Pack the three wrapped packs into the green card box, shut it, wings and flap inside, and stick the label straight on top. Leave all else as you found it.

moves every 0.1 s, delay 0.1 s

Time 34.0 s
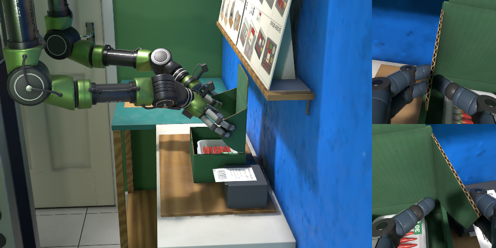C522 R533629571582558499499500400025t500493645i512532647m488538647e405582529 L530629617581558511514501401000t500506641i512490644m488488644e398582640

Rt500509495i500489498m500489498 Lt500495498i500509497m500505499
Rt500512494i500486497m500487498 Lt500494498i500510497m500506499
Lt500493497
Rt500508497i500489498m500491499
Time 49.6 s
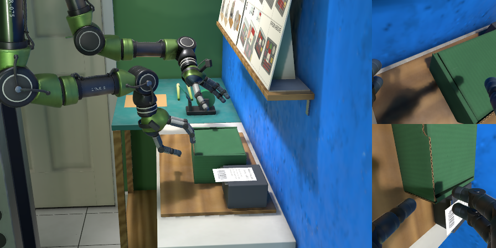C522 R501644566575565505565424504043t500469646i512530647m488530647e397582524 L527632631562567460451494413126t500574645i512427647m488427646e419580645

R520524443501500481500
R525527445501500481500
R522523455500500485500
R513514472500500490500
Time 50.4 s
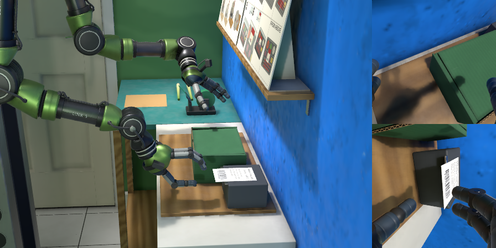C522 R510654542590542507542409503043t500469646i512530647m488530647e388580527 L527632631562567460451494413126t500575645i512426647m488426646e419580645

R501500500t500505500i500496500m500496500
R506500500i500495500m500495500
R512500500t500506500i500495500m500495500
R516499500t500506500i500495500m500495500
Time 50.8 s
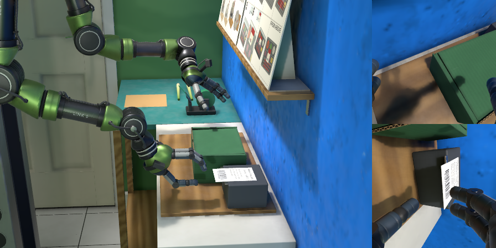C522 R511654542590542507542409503036t500473646i512527647m488526647e389581527 L527632631562567460451494413126t500575645i512426647m488426646e419580646

R517499501t500506500i500495500m500495500
R516500501t500506500i500495500m500495500
R516500501t500506500i500495500m500495500
R514500500t500506500i500495500m500495500
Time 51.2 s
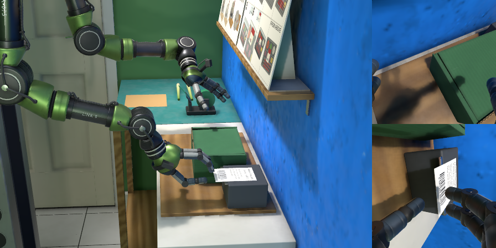C522 R517654543590542507542409503023t500480646i512521647m488521647e394581528 L527632631562567460451494413126t500575645i512426647m488426646e419580646

R512499500t500506500i500495500m500495500
R511499501t500506500i500495500m500495500
R510499501t500506500i500495500m500495500
R507499501t500506500i500495500m500495500
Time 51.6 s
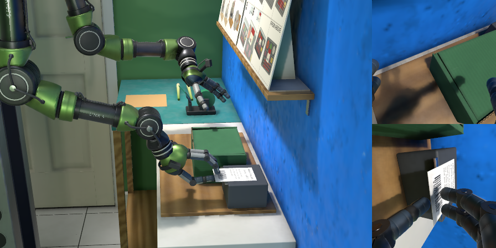C522 R521654543590542507542409503011t500487646i512516647m488515647e398582529 L527632631562567460451494413126t500575645i512426647m488426646e419580645

Rt500506500i500495500m500495500
R501499500t500505500i500495500m500495500
Ri500495500m500495500
Ri500495500m500499500
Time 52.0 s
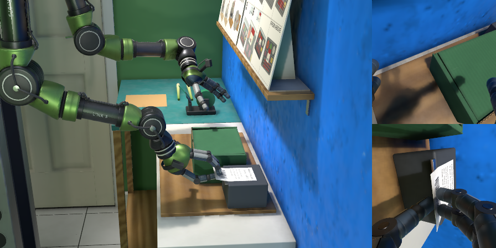C522 R523654543590542506542409503000t500494646i512510647m488510647e400582529 L527632631562567460451494413126t500575645i512426647m488426646e419580645

Rt500504498i500498499m500498499
Rt500507496i500497498m500496498
R500498500t500510495i500495497m500493497
R503489500i500494497
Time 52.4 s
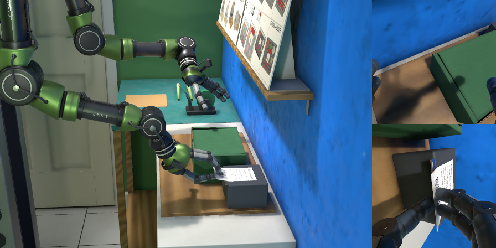C522 R523654543590542507542409503000t500494645i512510647m488510647e400582529 L527632631562567460451494413126t500575645i512426647m488426646e419580645

R506477500
R509468500 L499499500
R509464500
R509460500t500507497m500493497
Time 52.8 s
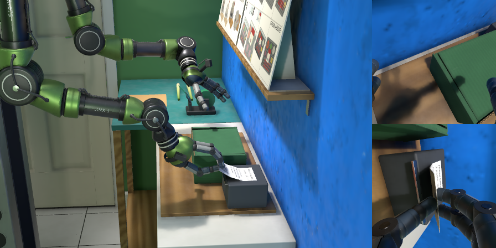C522 R525647543590542507542409503000t500496645i512509646m488509647e400582529 L527632631562567460451494413126t500575645i512426647m488426646e419580645

R507455501i500494498
R504450506
R500451515
R496464532500501500500
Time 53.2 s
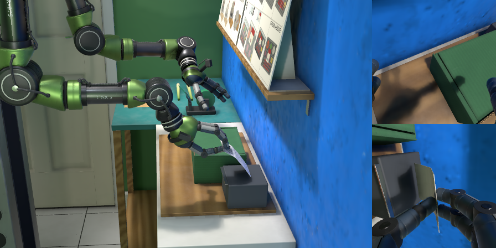C522 R528632544590542507542409503000t500496645i512509646m488509646e400582529 L527632631562567460451494413126t500575645i512426647m488426646e419580646

R494481549
R492496561500501500500
R492502566500501500500
R491505567500501500500
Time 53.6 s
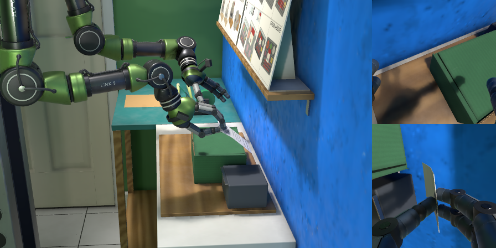C522 R526625560590543505543410503000t500496645i512509646m488509646e401582528 L527632631562567460451494413126t500575645i512426647m488426646e419580646

R490505567500501500500
R490506566500501500500
R491505563
R493503544
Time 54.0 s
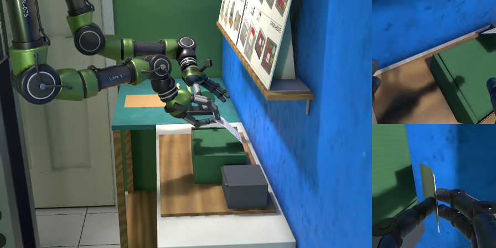C522 R523627583590543503543410502000t500496645i512509646m488509646e409582531 L527632631562567460451494413126t500575645i512426647m488426646e419580646

R495501523501500500500
hold
R499500501
hold
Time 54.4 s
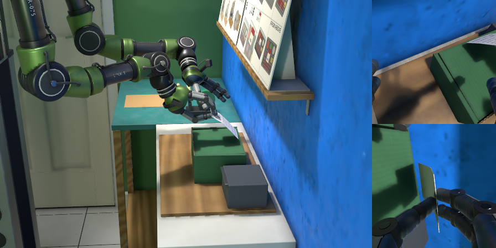C522 R522628592591542503542409501000t500496645i512509646m488509646e413582535 L527632631562567460451494413126t500575645i512426647m488426646e419580645

hold
R499499499
R497503499499500500500 L501501499500500501500
R494510499 L504505496500498503500
R491517498498500504500 L507508494501497504500
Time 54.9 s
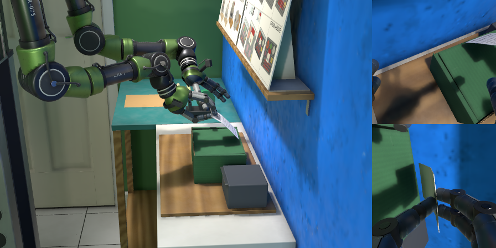C522 R522628592590543503542409501000t500496645i512509646m488509646e413582535 L527632631562567460451494413126t500575645i512426647m488426646e419580646

R488519498499500511500 L508510492501496505500
R489519498499500518500 L509510492501495506500
R491518499499500522500 L509510493501495506500
R494517500499499524500 L509510493501495506500
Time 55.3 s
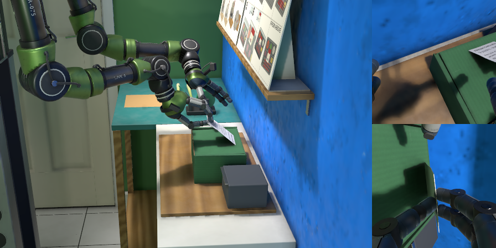C522 R518634591586551502551414503000t500496645i512509646m488509646e414582535 L530636629560571463455492411126t500575645i512426647m488426646e422579645

R497516500499499524500 L509511493501496506500
R500513500499500524500 L509510493501496505500
R502510500499500524500 L509510492501496505500
R503505500500500520500t500506498i500493497 L507508493501496505500
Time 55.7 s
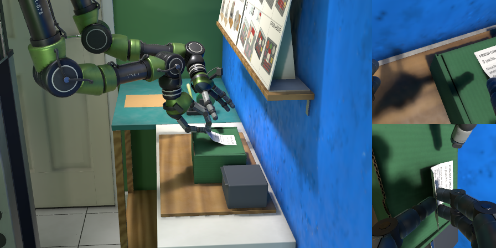C522 R517641591569573502573431504000t500496645i512509646m488509646e422581540 L533640627557575467460490409126t500575645i512426647m488426646e426578645

R502502499500500513500
hold
hold
hold
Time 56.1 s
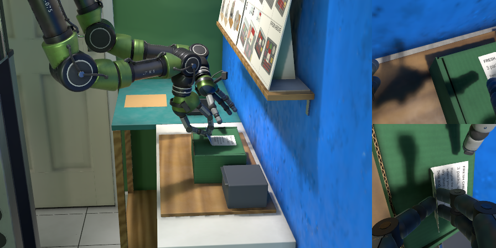C522 R518643591554584502584446504000t500496645i512509646m488509646e429579544 L536642626554578469464489407126t500575645i512426647m488426646e429578645

hold
hold
hold
R500500499
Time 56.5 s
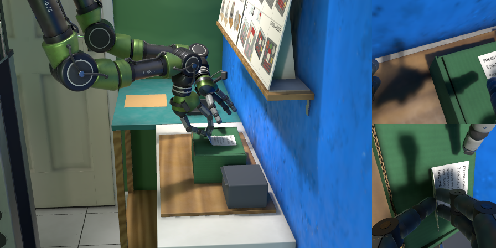C522 R517643591554584501584446504000t500496645i512509646m488509646e430579544 L535642626554578470464489407126t500575645i512426647m488426646e429578645

hold
hold
R499499499
hold
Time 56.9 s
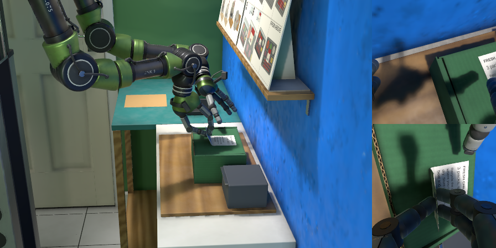C522 R518643591554584501584446504000t500496645i512509646m488509646e430578544 L535642626554578470464489407126t500575645i512426647m488426646e429578645

hold
Rt500503499i500496499m500497499 L506506486500500499500
Rt500501500i500499500m500499500 L513513472499500498500
R500500499501501503500t500498500i500502500m500502500 L519519460
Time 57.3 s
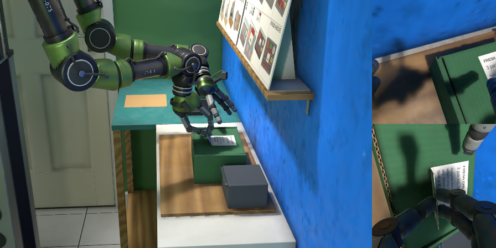C522 R518643591554584501584446504000t500496645i512509646m488509646e430578544 L536642625555578470464489407126t500575645i512426647m488426646e429577645

R501501499501502508500t500497500i500503500m500503500 L519519459499500498500
R501502499501502512500t500496500i500504500m500504500 L513518470
R500503499500501513500t500488500i500508500m500508500 L506516483
R498505499500500513500t500486500i500506500m500506500 L501513494
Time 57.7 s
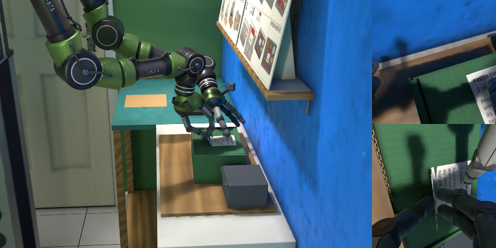C522 R518643591548588501588452503002t500493646i512512647m488512647e433577546 L542649612556577469464489407126t500575645i512426647m488426646e437574642

R497506500499500512500t500486500i500503500m500504500 L498512499
R496505500500500510500t500490499m500501500 L498511499t500498501
R494502500500500507500 Lt500497502
R493500499t500496500 Lt500494503
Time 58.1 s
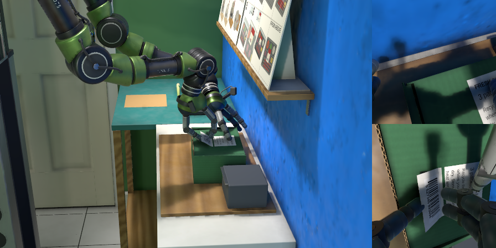C522 R517646591536593501593464503020t500479645i512517647m488517647e440575548 L543651611556576467464486408126t500580643i512426647m488426646e441573642

R490498499t500497501 Lt500492504
R487498499500500499500t500499501 L498506499504500499500t500490505
R484497499500500497500 L498506499t500488506
R486497499t500499501 Lt500486506
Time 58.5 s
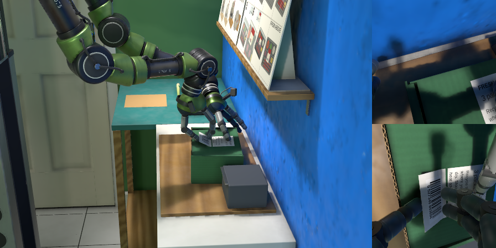C522 R515646591533594501594467503020t500479645i512517647m488517647e439575548 L543652611555576465463485408126t500582642i512426647m488426646e441572642

Rt500503500 Lt500485507
Rt500504500 Lt500484506
R501500500 Lt500484506
Lt500483506
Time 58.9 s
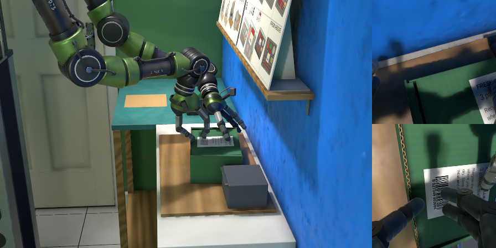C522 R512645591536593501593464502020t500480645i512517647m488517647e435576547 L542651610556575465463485408126t500580643i512426647m488426646e442572642

Lt500483507
Lt500482507
Lt500481507
Lt500480507
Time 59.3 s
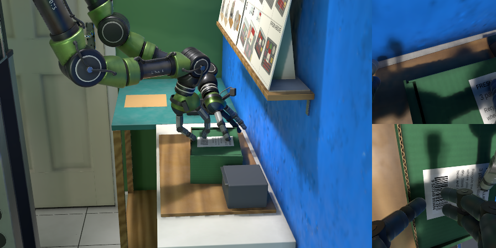C522 R512645591535593501593465502018t500482645i512517647m488517647e435576547 L542652610555575464462484409126t500579644i512426647m488426646e442572642

R501500500 Lt500479507
Lt500479507
Lt500479507
Lt500478507
hold
Lt500477508
R493493493502501497500t500492500i500509500m500508500 L500504500506500498500
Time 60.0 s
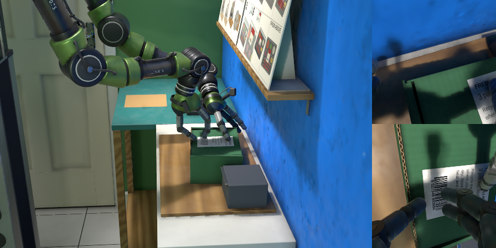C522 R512645591535594501593465502018t500482645i512517647m488517647e436576547 L542651610555575464462484409126t500578644i512426647m488426646e442572642

R481482481506505493500t500483500i500517500m500517500 L499498497507503497500t500477508
R474475465510508490500t500476500i500524500m500524500 L499494501510505495500t500476507
R476474451513511488500t500473500i500527500m500527500 L501492511512504493500
R484479441514511487500t500473500i500528500m500528500 L500493510513504491500t500482505
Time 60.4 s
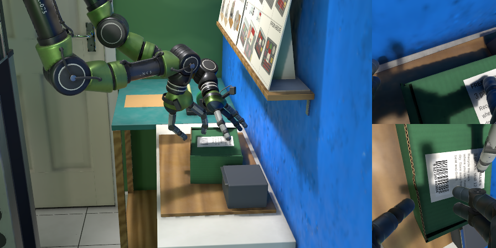C522 R507639584543590505590458494055t500463646i512535647m488535647e426580541 L542649610556575464458489410126t500570648i512426647m488426646e441573642

R490484437514511487500t500473500i500528500m500528500 L499494495514503491500t500487503
R495487435513511487500t500475499i500522500m500522500 L497495477514503491500t500491502
R497489435513511487500t500483499i500515499m500515499 L496495466515503491500t500495501
R497490434512512487500i500510499m500510499 L488497468514503493500t500502500
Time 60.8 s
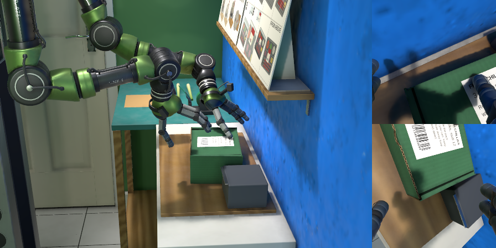C522 R504634563556581513582448476120t500430646i512567647m488567647e406582529 L542646608562573471454504411115t500558651i512426647m488426646e436575640

R497490434512511487500 L474499478513503496500t500508498
R497491446510510489500 L469501495511502498500t500513497
R497494467 L474503513t500515496
R498497487502503496500 L485507522t500515495
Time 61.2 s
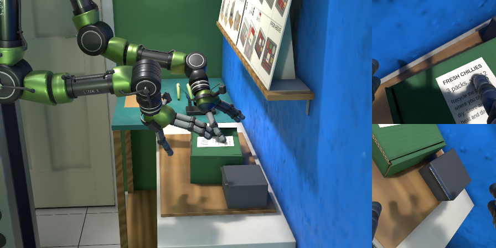C522 R504630543568571517570442459126t500425645i512574647m488574647e392581530 L536644601564573478452517414120t500563650i512426647m488426646e427578637

L493512520t500512495
R500500500 L496511512502500501500t500508497
L495506508
L493502511504501501500
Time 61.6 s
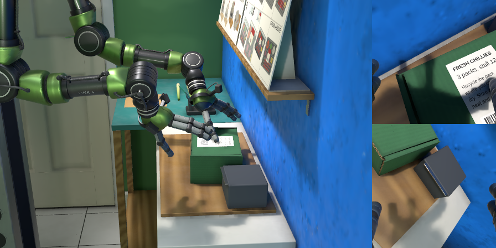C522 R504630541570569516568441457126t500425645i512574647m488574647e390581531 L535645607564573478452517414126t500579644i512426647m488426646e424579638

L493500520t500498501
L486500523504501501500t500496501
L473501518504501502500t500494502
L467502504503501503500t500494502
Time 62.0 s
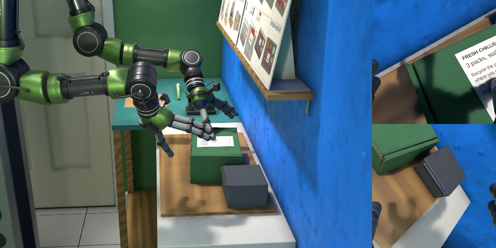C522 R504630541570569516568441457126t500425645i512574647m488574647e390581531 L532645612563575480452517414126t500580644i512426647m488426646e422580640

L473503488t500495502
L484506481
L492510483
L495510490
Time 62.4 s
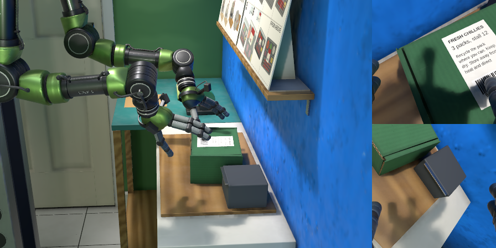C522 R503630541570569516568441457126t500425645i512574647m488574647e390581531 L524645609561576480451517415126t500573646i512426647m488426646e415581639

L496506494
L496503489t500503499
L495503479504499500500
L495497477t500505498
